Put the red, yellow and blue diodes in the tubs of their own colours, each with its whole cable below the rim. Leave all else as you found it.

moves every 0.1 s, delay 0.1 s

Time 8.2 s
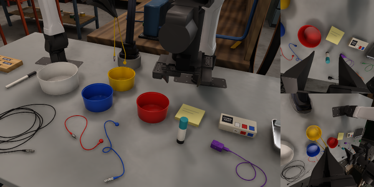C535 R484546425547587484586451487001 L529575373501600502598500478075

hold
hold
hold
hold
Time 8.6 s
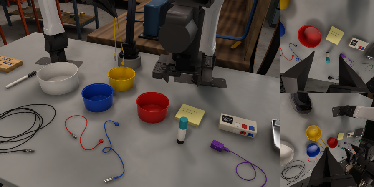C535 R484546425547587484586451487001 L529575373501600502598500478075

hold
hold
hold
hold
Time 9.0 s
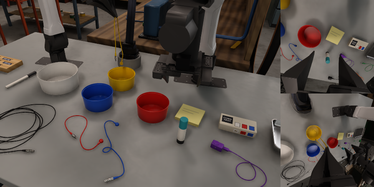C535 R484546425547587484586451487001 L529575373501600502598500478075

hold
hold
hold
hold
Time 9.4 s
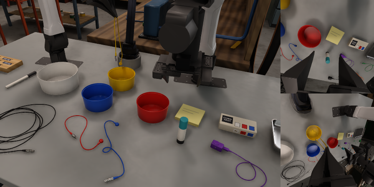C535 R484546425547587484586451487001 L529575373501600502598500478075

hold
hold
hold
R500503500
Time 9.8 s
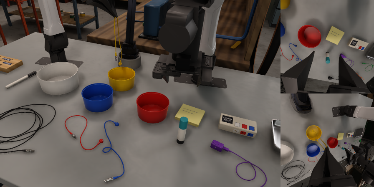C535 R484546425547587484586451487001 L529575373501600502598500478075

R500514500
R500527499
R498535500
R496536502
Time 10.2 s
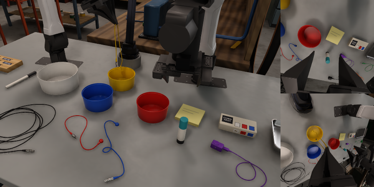C535 R484554425547587484586451487001 L529575373501600502598500478075

R489533506500500499500
R482530509
R473524512500501500500
R470520509501505501500
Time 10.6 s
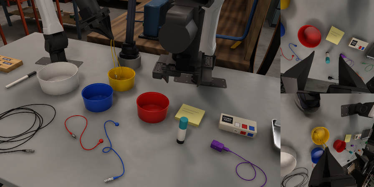C535 R479567427547587484586450487001 L529575373501600502598500478075

R481516488502517503500
R498514466504528504500
R518514459504526503500
R532515467504515502500
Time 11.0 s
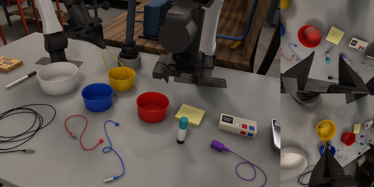C535 R474573421538589477582455463001 L529575373501600502598500478075

R543514476506501499500
R550513485509489497500
R553514488510481495500
R552515490509477494500
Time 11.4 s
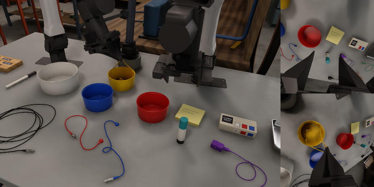C535 R493579411542590488582457463001 L529575373501600502598500478075

R542516493506470492500
R526517499501465491500
R499515514494464492500
R476512527488465492500
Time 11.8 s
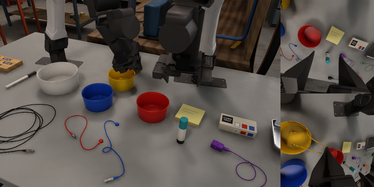C535 R505584410551585509586449495001 L529575373501600502598500478075

R466509535485465492500
R470508537485463492500
R482508536491460497500
R495507535498459503500
